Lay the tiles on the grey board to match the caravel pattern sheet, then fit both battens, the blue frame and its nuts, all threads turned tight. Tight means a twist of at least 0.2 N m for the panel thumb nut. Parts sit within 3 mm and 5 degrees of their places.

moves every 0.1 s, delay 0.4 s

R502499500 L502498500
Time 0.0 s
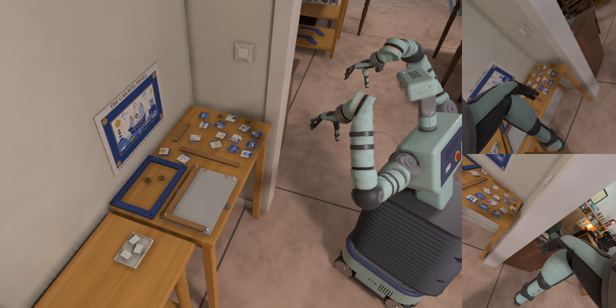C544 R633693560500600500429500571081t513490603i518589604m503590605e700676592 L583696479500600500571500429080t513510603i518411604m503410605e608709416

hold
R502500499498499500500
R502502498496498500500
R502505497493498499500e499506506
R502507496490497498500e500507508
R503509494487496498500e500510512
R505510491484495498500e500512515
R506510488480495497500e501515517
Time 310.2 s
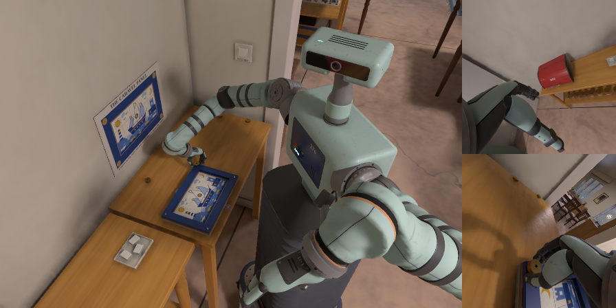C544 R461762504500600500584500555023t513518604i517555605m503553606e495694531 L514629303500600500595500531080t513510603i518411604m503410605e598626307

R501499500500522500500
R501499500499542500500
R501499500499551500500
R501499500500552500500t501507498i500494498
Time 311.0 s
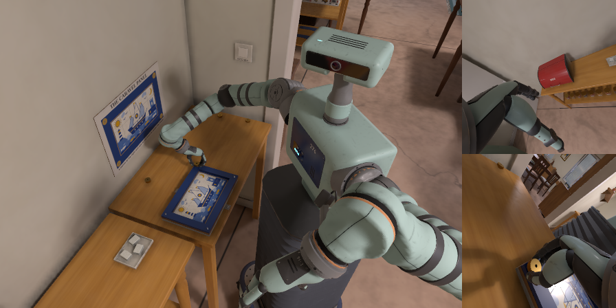C544 R461762504500600500600500504019t512521604i518554605m503552605e496693532 L514629303500600500595500531080t513510603i518411604m503410605e598625306

R500499500499552500500
R500499500499552500500
R500499500500552501500
R500498500500549501500
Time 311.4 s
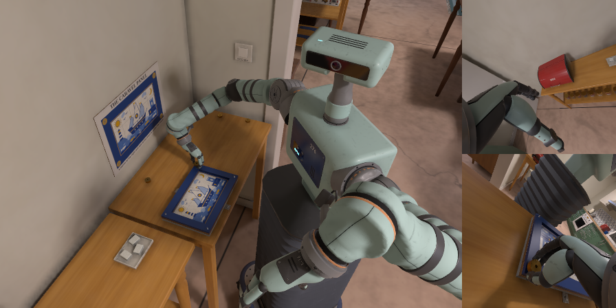C544 R461762504500600500566500424018t512522604i518553605m503552605e504691541 L514629304500600500595500531080t513510603i518411604m503410605e598625306

R500498501499530501500t505509498
R500498501499510501500
hold
R501499500
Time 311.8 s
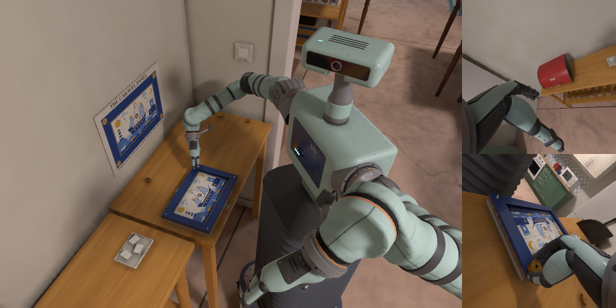C544 R461762503501600501492501400018t510522604i518553605m503553605e519689550 L515629304500600500595500531080t513510603i518411604m503410605e598625307

Rt505507498i499494498
Rt501502500i500498500m500499500
Rt500499500i500501500m500501500
Rt500499500i500501500m500502500
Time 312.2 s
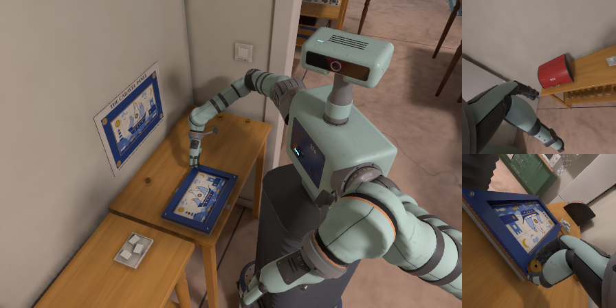C544 R460762503500600500475500403018t511522604i518553605m503553605e524687553 L514629303500600500595500531080t513510603i518411604m503410605e598625307

Rt500498500i500502500m500503500
Rt500498500i500502500m500503500
Rt501495500i500506500m500507500
Ri500507500m500507500
Rt502497500
hold
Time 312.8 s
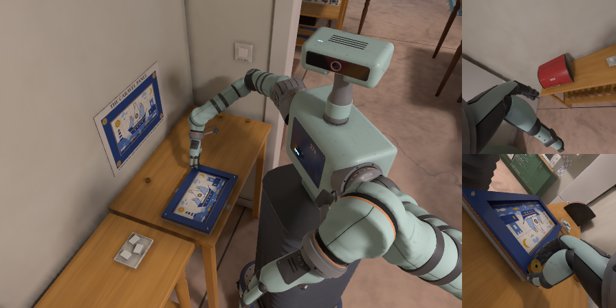C544 R461762503500600500475500403022t510520604i518555605m503555605e524687553 L514629304500600500595500531080t513510603i518411604m503410605e598625307

R500499500500496500500
R501499501500476500500t501500500
R501499501500455500500
R501499500500446500500
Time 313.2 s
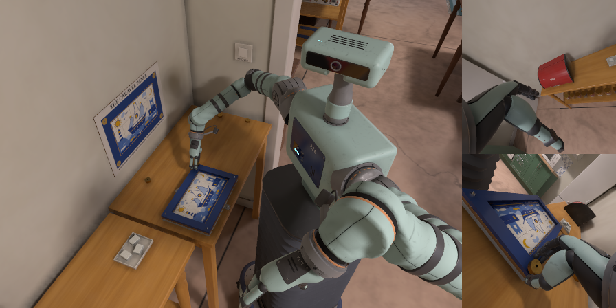C544 R461762504500600500475500403034t511516604i518562605m503562605e524687553 L514629304500600500595500531080t513510603i518411604m503410605e598625307

R500498499501443500500
R501498500501442500500
R501498500501446500500
R501498501501467500500
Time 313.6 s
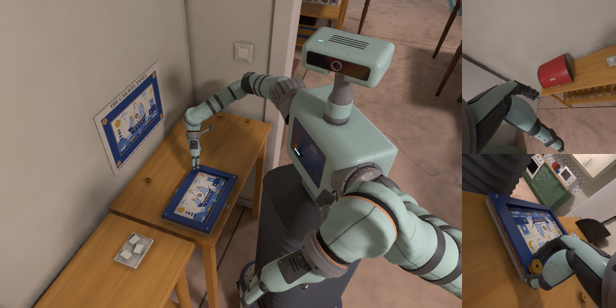C544 R461762504500600500510500400035t512515604i518563605m503563605e518690549 L515629304500600500595500531080t513510603i518411604m503410605e598625307

R501498501501488499500
hold
hold
Rt500503500i500497500m500497500
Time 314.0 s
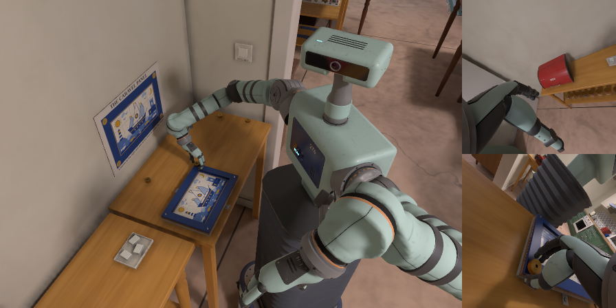C544 R461762504499600499581500441035t513515604i518563605m503563605e503693539 L514629303500600500595500531080t513510603i518411604m503410605e598625307

Rt500505500i500495500m500495500
Ri500495500
Rt500504500i500495500m500495500
Rt500504500i500495500m500495500
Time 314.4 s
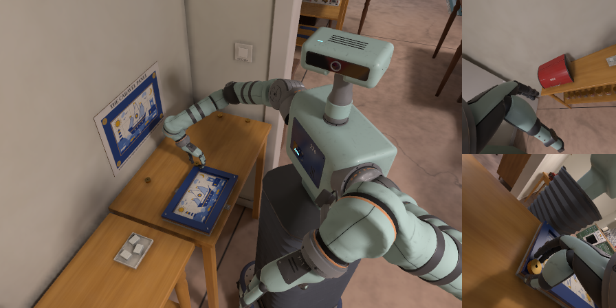C544 R461762504500600500586500450035t513515604i518563605m503563605e501693538 L514629304500600500595500531080t513510603i518411604m503410605e598626307

Ri500495500m500495500
Rt500499500i500494500m500495500
Ri500499500m500495500
Rt500506499i499495498m500499499
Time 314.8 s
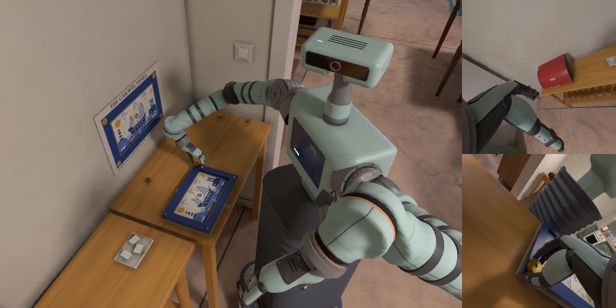C544 R461762504500600500586500450026t513520604i518558605m503558605e501693538 L514629303500600500595500531080t513510603i518411604m503410605e598626307

Rt502518495i499489496m501496498
Rt502523493i499486495m501495497
Rm501494497
R501499500500504501500t502521493i499485495m500493497
R501499500500524501500
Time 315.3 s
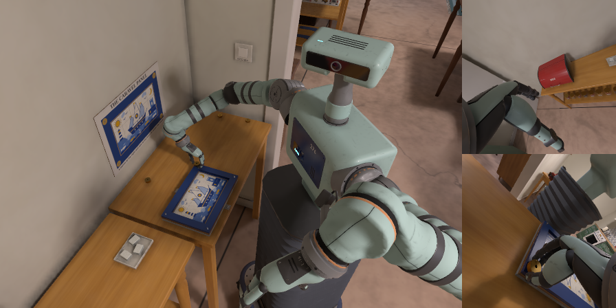C544 R461762504500600500586500450020t513520604i518554606m503552606e501693538 L514629303500600500595500531080t513510603i518411604m503410605e598626307

R501499499500545500500t503522492i499484494
R500499499500555500500t505525491i499483494m501492497
R500499500499557501500t508528489i499482492m501491496
R500499501499557501500t511529488i499481492
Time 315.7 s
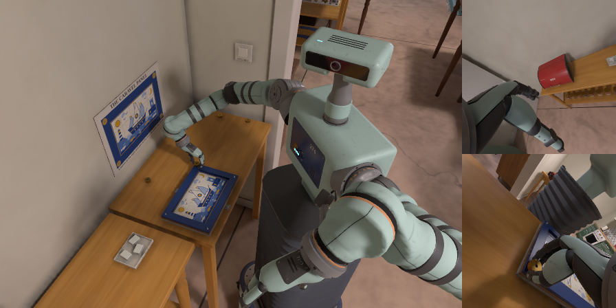C544 R461762504500600500585500448017t512523604i518553605m504552605e502693538 L514629304500600500595500531080t513510603i518411604m503410605e598626307

R500499501499553501500i498482492
R501498500499533501500t515527489m500490496
hold
Rt519526489i495482492
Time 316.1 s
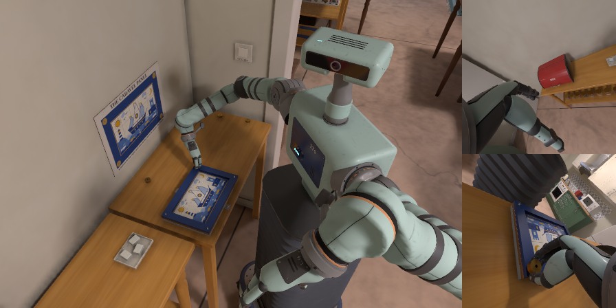C544 R461762503500600501526501403015t506524603i519552605m504551605e515691548 L514629304500600500595500531080t513510603i518411604m503410605e598626307

hold
Rt513521493i495485493m500494497
Rt504507499i494496499m500499500
Rt498500500i497501500m500502501
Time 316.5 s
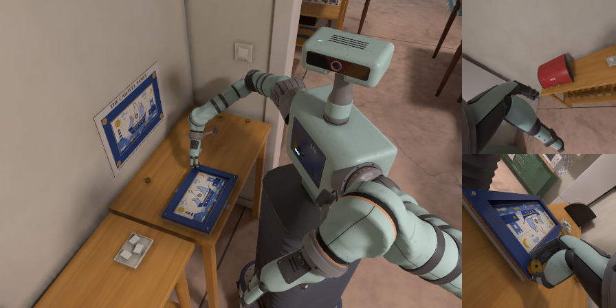C544 R460762503499600500476500403013t503526603i521551605m504551605e524688553 L514629304500600500595500531080t513510603i518411604m503410605e598625307

Rt499499500i499501500m500502500
Rt500498500i500501500m500503500
Ri500502500
Rt502495500i500506500m500506500
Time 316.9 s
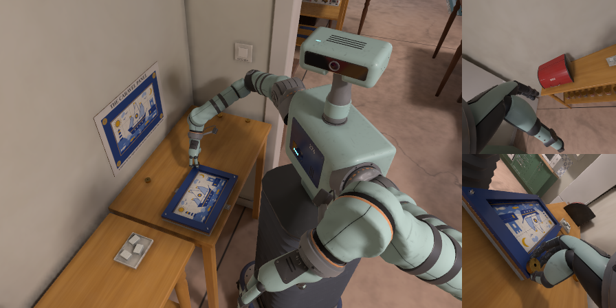C544 R460762503499600500476499403013t505525603i522551605m503550604e524688553 L514629304500600500595500531080t513510603i518411604m503410605e598626307

Rt507491501i498510500m500509500
Rt508493501i498508500
Ri497505500
Rt503499500m500502500
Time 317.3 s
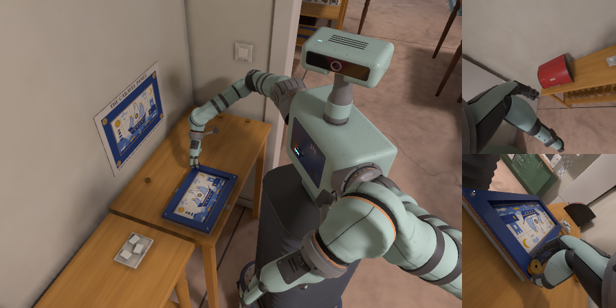C544 R461762503499600500476500403018t503523603i522553605m503554605e524688553 L514629304500600500595500531080t513510603i518411604m503410605e598625307

Rt502500500
R500499501500497500500i499500500
R501499501500481500500
R502499500501464500500
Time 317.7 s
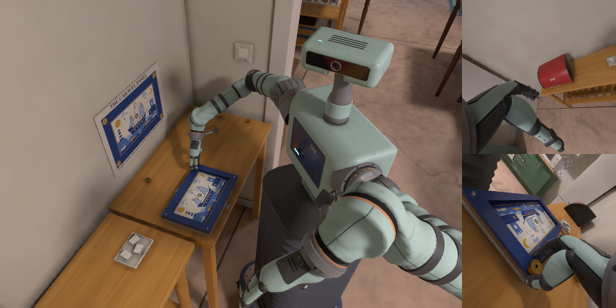C544 R461762503499600500476500403035t511515604i519563605m503562605e524688553 L514629304500600500595500531080t513510603i518411604m503410605e598625307

R501499500501456500500
R500498500500454500500
R500498500500453499500
R501498501501457499500
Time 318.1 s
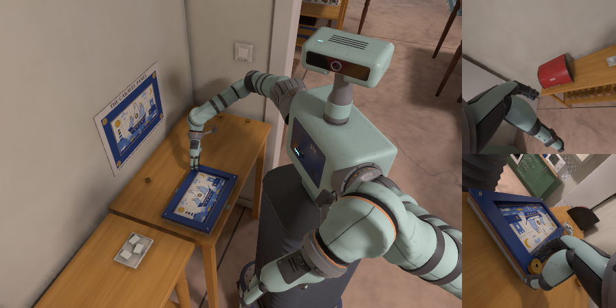C544 R461762504499600500482500402036t512515604i518563605m503563605e522689552 L514629304500600500595500531080t513510603i518411604m503410605e598625307

R501498501501474500500
R501499501501491500500
hold
hold
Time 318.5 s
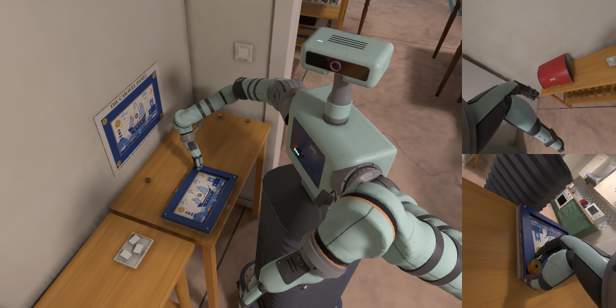C544 R461762503499600499553500415036t512515604i517564605m503563605e510692544 L514629303500600500595500531080t513510603i518411604m503410605e598626307

R501498500t500503500i500497500m500498500
Rt500505500i500495500m500495500
Ri500495500
Rt500504500i500494500m500495500
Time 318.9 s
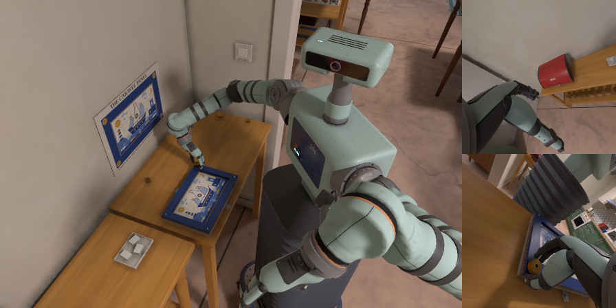C544 R461762504500600500571500430036t512515604i518563605m503563605e505693541 L514629304500600500595500531080t513510603i518411604m503410605e598626307

Rt500503500i500494500m500495500
Rt500503500i500494500m500495500
Rt500504500i500498500m500495500
Rt500499500i500500499m500495500
